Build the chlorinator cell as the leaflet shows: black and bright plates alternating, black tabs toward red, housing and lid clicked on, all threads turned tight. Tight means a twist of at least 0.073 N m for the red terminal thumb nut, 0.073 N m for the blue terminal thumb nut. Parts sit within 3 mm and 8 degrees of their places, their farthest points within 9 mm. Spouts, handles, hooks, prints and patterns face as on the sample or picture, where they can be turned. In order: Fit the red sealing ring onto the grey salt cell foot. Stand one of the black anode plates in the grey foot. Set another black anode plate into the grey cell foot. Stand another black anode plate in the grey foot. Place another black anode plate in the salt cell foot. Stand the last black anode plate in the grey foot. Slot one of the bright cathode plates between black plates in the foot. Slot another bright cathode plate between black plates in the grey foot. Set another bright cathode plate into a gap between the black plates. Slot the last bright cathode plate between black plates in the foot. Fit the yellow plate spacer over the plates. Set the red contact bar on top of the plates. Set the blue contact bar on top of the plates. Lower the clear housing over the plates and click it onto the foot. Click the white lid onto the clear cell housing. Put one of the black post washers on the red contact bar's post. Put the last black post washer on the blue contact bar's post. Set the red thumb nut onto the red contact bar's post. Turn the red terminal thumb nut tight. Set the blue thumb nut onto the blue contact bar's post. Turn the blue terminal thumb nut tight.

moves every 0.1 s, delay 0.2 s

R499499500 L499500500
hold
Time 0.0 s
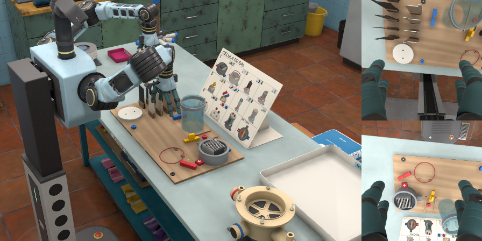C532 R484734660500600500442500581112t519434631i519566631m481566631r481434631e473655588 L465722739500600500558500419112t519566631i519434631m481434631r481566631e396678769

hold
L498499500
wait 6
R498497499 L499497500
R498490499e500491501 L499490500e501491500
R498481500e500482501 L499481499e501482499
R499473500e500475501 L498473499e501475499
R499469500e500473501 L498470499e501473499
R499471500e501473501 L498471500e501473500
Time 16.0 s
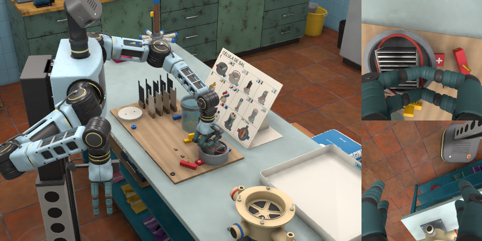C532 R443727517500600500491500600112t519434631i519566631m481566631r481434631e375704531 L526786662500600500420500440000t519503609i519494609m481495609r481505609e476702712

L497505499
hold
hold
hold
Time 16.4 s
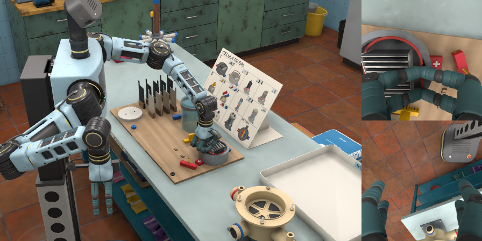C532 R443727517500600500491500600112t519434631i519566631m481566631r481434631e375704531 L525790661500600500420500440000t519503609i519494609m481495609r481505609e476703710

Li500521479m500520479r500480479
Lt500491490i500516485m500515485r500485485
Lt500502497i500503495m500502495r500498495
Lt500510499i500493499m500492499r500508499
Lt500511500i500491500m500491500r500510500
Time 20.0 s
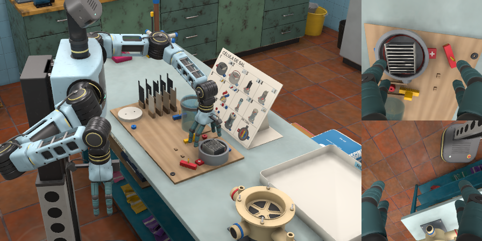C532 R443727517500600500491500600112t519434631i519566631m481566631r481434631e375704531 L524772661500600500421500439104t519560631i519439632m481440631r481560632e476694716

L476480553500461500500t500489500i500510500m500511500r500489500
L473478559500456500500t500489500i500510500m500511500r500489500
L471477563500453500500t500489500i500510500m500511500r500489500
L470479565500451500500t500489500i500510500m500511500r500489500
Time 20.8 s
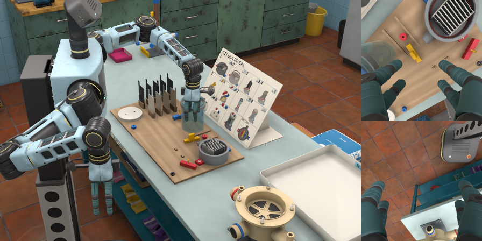C532 R443727517500600500491500600112t519434631i519566631m481566631r481434631e375704531 L511762692501600500489500401053t519532632i519463632m481466632r481534632e459687745

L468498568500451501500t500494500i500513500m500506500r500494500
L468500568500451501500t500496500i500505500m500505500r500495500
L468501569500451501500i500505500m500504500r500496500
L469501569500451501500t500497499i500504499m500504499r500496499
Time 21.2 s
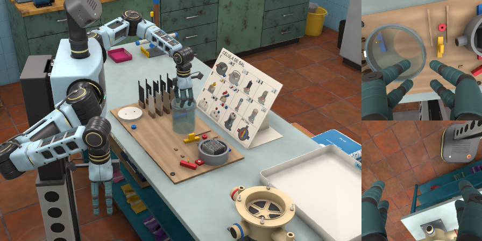C532 R443727518500600500491500600112t519434631i519566631m481566631r481434631e375704531 L502759713501600500542500409026t519519631i519477631m481479631r481521631e442686758

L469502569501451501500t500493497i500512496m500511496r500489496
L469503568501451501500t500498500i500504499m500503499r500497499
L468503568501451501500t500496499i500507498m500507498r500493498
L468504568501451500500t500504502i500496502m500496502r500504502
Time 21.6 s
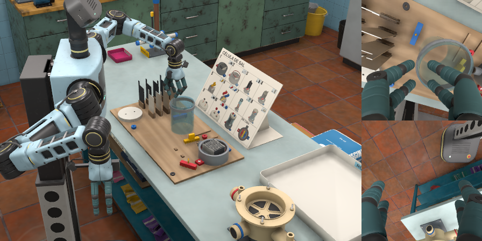C532 R443727518500600500491500600112t519434631i519566631m481566631r481434631e375704531 L492760735500600499582499443016t519515630i519483630m481484630r481516630e423688764

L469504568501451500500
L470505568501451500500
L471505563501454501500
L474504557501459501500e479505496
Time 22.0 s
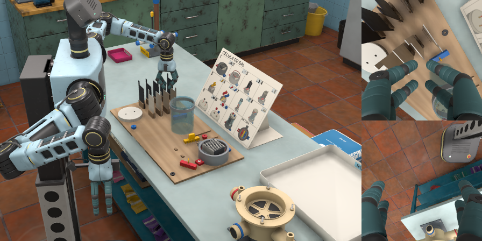C532 R443727518500600500491500600112t519434631i519566631m481566631r481434631e375704531 L483761756500600500600500493014t519515631i519485630m481485630r481515630e408690765

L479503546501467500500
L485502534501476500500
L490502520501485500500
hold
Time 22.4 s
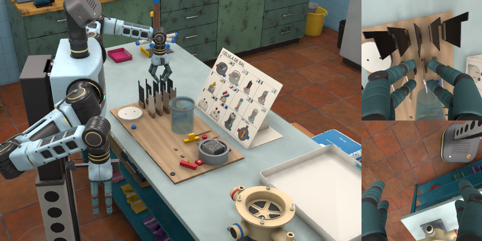C532 R443726518500600500491500600112t519434631i519566631m481566631r481434631e375704531 L474762775500600500592500538018t519517631i519483631m481483631r481517631e400691765

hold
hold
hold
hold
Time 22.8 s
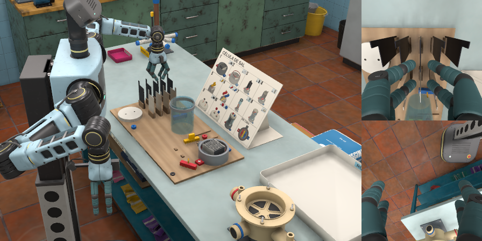C532 R443726518500600500491500600112t519434631i519566631m481566631r481434631e375704531 L472763780500600500587500550018t519517631i519483631m481483631r481517631e399691764

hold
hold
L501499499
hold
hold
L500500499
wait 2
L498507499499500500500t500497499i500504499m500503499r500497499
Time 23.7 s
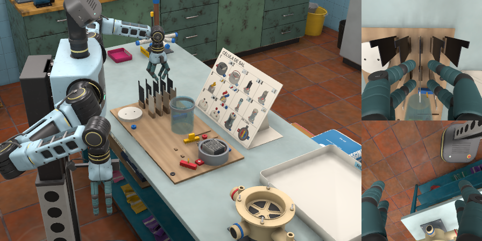C532 R443726518500600500491500600112t519434631i519566631m481566631r481434631e375704531 L472763780500600501587500550018t519517631i519483631m481483631r481517631e399691765

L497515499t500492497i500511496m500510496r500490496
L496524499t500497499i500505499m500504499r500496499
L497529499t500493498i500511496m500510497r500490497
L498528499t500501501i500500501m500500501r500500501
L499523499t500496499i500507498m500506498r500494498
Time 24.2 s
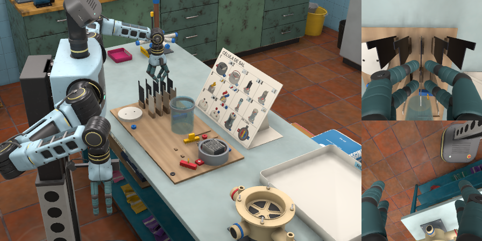C532 R443726518500600500491500600112t519434631i519566631m481566631r481434631e375704531 L471767779500600500586500550006t519512629i519490629m481489629r481511629e400691765

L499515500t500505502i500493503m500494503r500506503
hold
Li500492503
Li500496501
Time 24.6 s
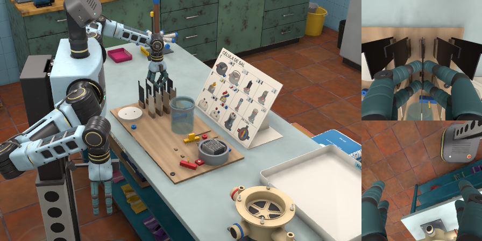C532 R443726518500600500491500600112t519434631i519566631m481566631r481434631e375704531 L471775779500600500587500550001t519510630i519493629m481492629r481508629e402691765

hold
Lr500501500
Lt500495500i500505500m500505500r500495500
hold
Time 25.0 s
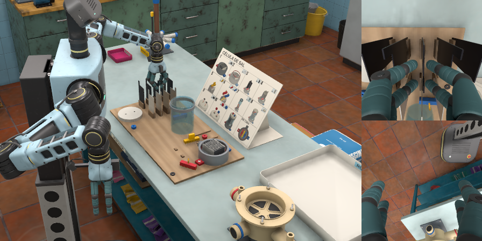C532 R443726518500600500491500600112t519434631i519566631m481566631r481434631e375704531 L471775779500600500587500550012t519514631i519486631m481486631r481514631e402691765

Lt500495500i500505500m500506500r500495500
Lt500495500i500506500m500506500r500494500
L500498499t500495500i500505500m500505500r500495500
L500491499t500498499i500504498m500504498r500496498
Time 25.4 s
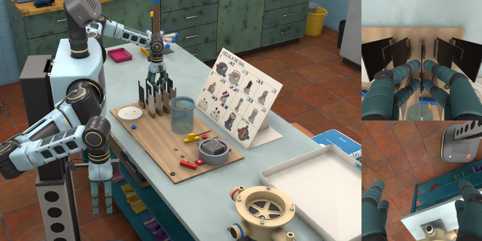C532 R443726518500600500491500600112t519434631i519566631m481566631r481434631e375704531 L471775779500600500587500550004t519510631i519490631m481491631r481510631e402691765

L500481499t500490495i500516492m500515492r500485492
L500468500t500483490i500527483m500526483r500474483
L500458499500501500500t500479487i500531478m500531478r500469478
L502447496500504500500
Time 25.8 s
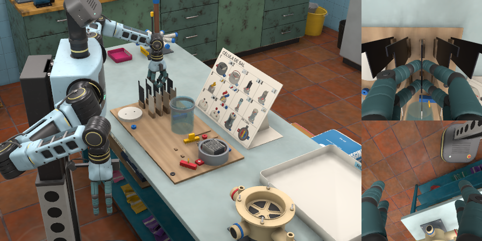C532 R443726518500600500491500600112t519434631i519566631m481566631r481434631e375704531 L471772779500600500587500550000t519507631i519493631m481495631r481506631e401691765

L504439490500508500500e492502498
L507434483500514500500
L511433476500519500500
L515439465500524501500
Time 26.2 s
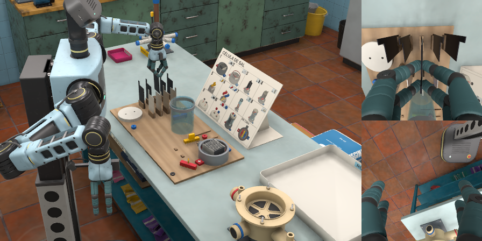C532 R443726518500600500491500600112t519434631i519566631m481566631r481434631e375704531 L472756778500600500589500546000t519506630i519494630m481495630r481505630e397691764

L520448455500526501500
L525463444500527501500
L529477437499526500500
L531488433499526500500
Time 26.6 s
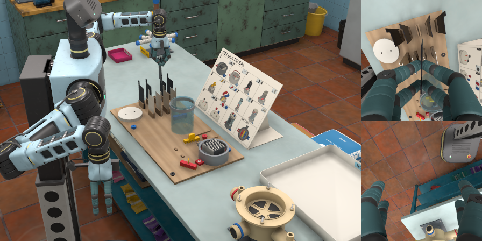C532 R443726518500600500491500600112t519434631i519566631m481566631r481434631e375704531 L477737767500600500597499523000t519506630i519494630m481495630r481505630e400690765

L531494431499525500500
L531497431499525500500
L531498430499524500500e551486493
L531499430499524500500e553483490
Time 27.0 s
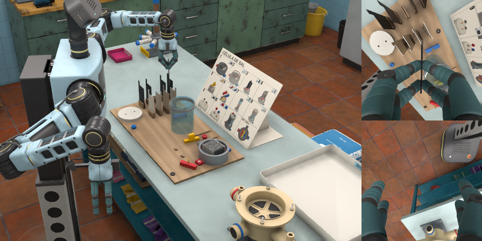C532 R443726518500600500491500600112t519434631i519566631m481566631r481434631e375704531 L487733747500600500600500495000t519506630i519494630m481495630r481505630e411687765

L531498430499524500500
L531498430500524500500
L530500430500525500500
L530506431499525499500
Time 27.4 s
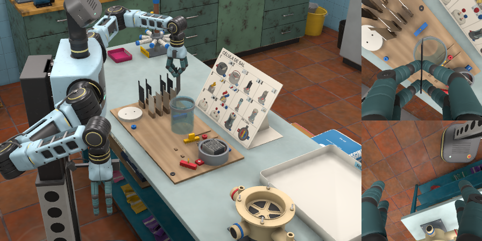C532 R443727518500600500491500600112t519434631i519566631m481566631r481434631e375704531 L497732725500600500595500469000t519506630i519494630m481495630r481505630e428682763

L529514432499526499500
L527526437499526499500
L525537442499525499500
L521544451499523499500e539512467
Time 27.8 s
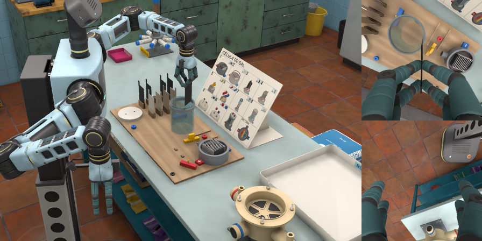C532 R443727518500600500491500600112t519434631i519566631m481566631r481434631e375704531 L505734707499600501585501448000t519506630i519494630m481495630r481505630e446679755

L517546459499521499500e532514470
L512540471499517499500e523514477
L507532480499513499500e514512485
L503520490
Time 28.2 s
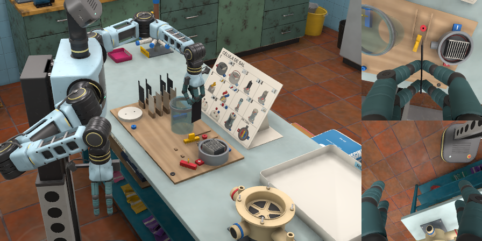C532 R443727517500600500491500600112t519434631i519566631m481566631r481434631e375704531 L513748689499600500567501426000t519506630i519494630m481495630r481505630e460682744

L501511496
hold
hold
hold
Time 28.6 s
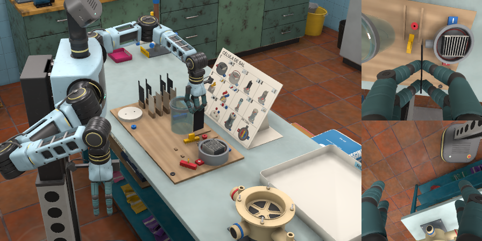C532 R443727517500600500491500600112t519434631i519566631m481566631r481434631e375704531 L515754685500600500561500420000t519506630i519494630m481495630r481505630e463685740

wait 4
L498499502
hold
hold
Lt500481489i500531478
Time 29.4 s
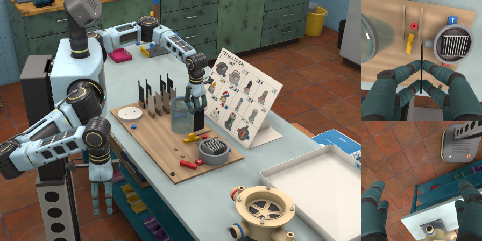C532 R443727517500600500491500600112t519434631i519566631m481566631r481434631e375704531 L515754685500600500561500420000t519506630i519494630m481495630r481505630e463686740

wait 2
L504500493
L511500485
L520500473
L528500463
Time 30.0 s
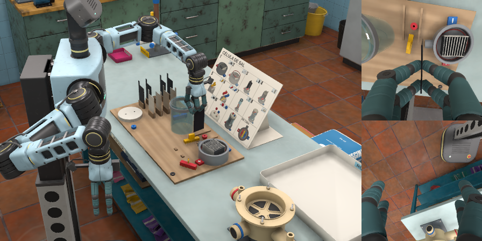C532 R443727518500600500491500600112t519434631i519566631m481566631r481434631e375704531 L515754684500600500560500420000t519506630i519494630m481495630r481505630e463686740

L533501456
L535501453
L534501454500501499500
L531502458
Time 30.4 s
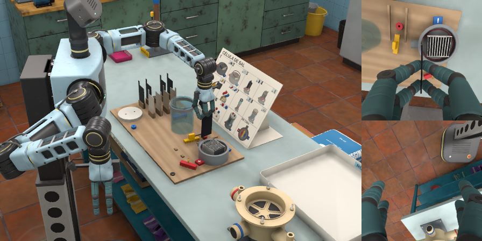C532 R443727517500600500491500600112t519434631i519566631m481566631r481434631e375704531 L525755673499600500561500420000t519506630i519494630m481495630r481505630e471687729

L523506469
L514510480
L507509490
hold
